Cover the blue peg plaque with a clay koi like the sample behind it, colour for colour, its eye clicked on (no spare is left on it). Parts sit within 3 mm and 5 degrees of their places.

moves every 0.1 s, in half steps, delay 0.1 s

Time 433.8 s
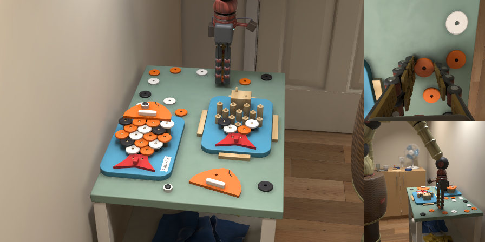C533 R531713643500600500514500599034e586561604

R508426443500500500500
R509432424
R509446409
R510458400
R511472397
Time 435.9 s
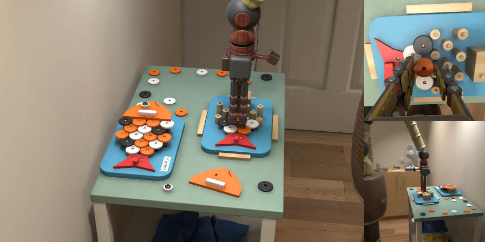C533 R537705575500600500514500599034e590544565

R503510499
R502514501
R502512501
R502510501
R502506501
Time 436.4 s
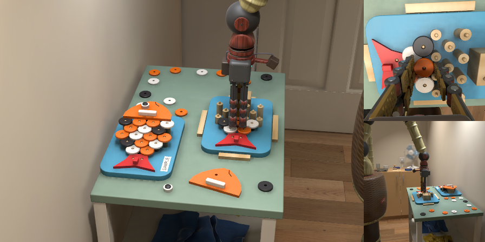C533 R537708575501600500514500599034e588546566

R502502501
hold
hold
R503498499499500502510
R503498499499500502506
R504498500500500500500
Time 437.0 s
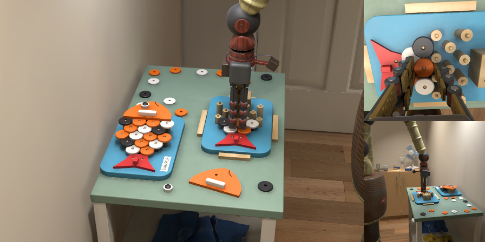C533 R537709575500600500514500599034e588546566

hold
hold
R502498501
R502494501
R502482501
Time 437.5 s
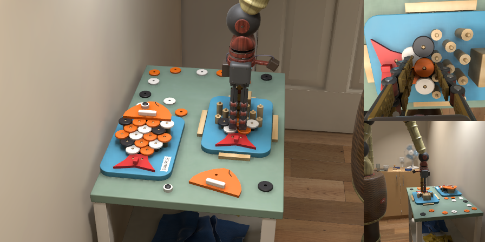C533 R537709575500600500514500599039e588546566

R499466504
R485450516
R468446530500500500503
R448458550
R432474563
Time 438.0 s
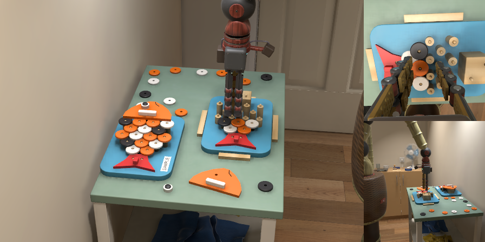C533 R533700579500600500514500599040e591542566

R425492569
R422500570
R423508568
R425512569
R425518569
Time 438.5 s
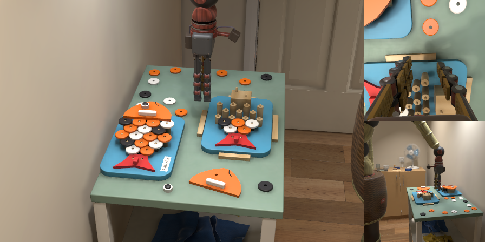C533 R513699596501600499514501599043e583549575

R427524568
R432528563
R439532555
R452532545
R465530533
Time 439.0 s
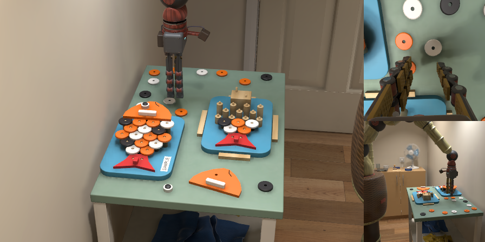C533 R495707612501600499514501599043e571564584

R478526521
R490520509
R499512504
hold
hold
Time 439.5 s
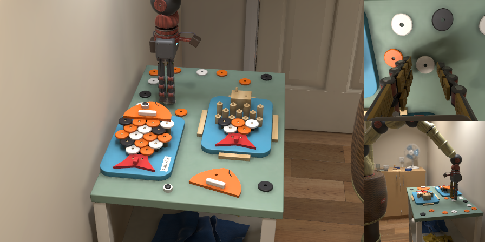C533 R490713616501600500514500599043e566572587

hold
R504506500
R506516502
R506522502
R504518501
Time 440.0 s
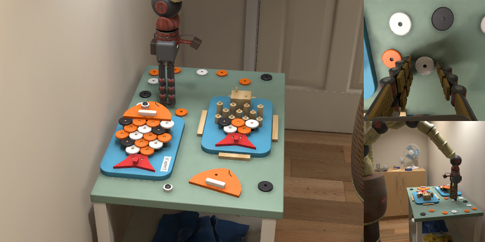C533 R491715616500600500514500599043e566573588

R504510500
hold
hold
R503496499500500500486
hold
hold
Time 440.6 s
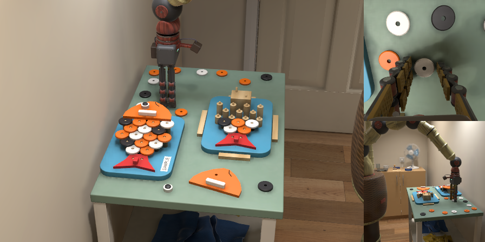C533 R491717616500600500514500599043e565575588

hold
hold
hold
R504494500
R505482498
